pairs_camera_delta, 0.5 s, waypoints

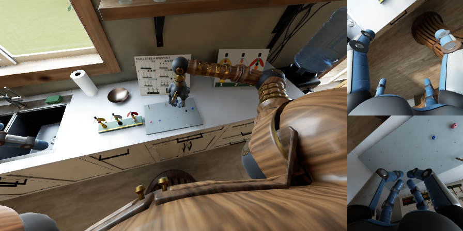R 31 -83 791, -1 54 84, -45 -75 48, 20, tips 0 -19 179, 20 0 179, 0 20 179, -20 0 178. L -412 109 244, 0 54 84, 90 -37 24, 195, tips 0 110 179, 110 0 179, 0 -110 179, -110 0 179. Base. Camera 749, 0 -54 -84

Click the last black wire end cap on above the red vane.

R: position x=+66 y=-1 z=+31 rotation rx=-0.2 ry=+5.2 rz=+7.8 index index_x=+0 index_y=+0 index_z=-1 middle middle_x=+0 middle_y=+1 middle_z=+0 ring ring_x=+0 ring_y=+0 ring_z=+0 | L: position x=+1 y=+0 z=+0 ring ring_x=+0 ring_y=+0 ring_z=+0 | base forward=+0 left=+0 turn_left=+0.0
